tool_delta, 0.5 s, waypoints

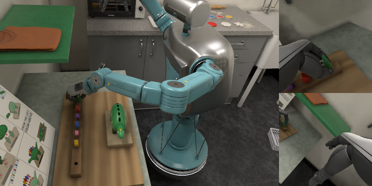R -88 373 1074, 0 100 0, -97 0 -25, 96, tips 15 -12 123, 21 106 124, 4 106 125. L -219 660 748, -7 91 42, 99 0 16, 14, tips 16 -33 124, 21 -62 125, 4 -62 125. Base. Camera 720, 5 63 77, 100 -8 0

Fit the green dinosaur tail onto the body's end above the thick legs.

R500500500 L511520463500481500486t501490497i500507498m501504499 B500500500
